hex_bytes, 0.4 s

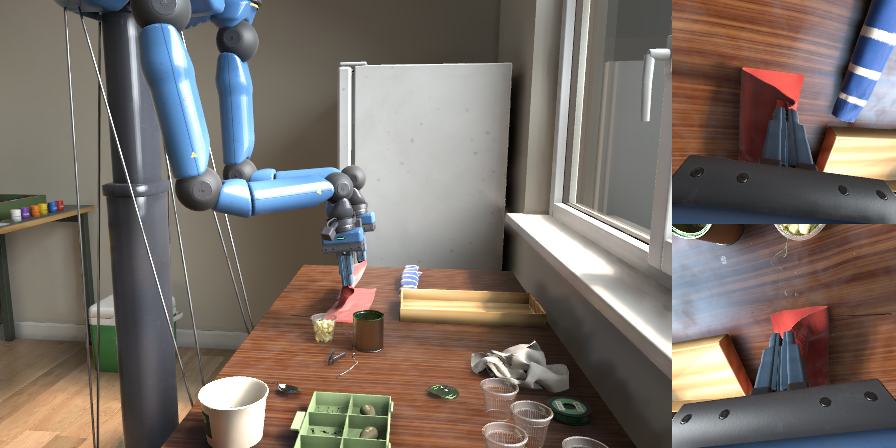R 27 359 1288, 11 99 -2, -98 11 17, 2. L 72 359 1539, 12 99 -2, 98 -12 -18, 1. Base. Camera 1215, 0 17 99, 100 0 0

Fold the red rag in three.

80563B96D8108087FEF9781C9BF9727F580A801FD6800800800
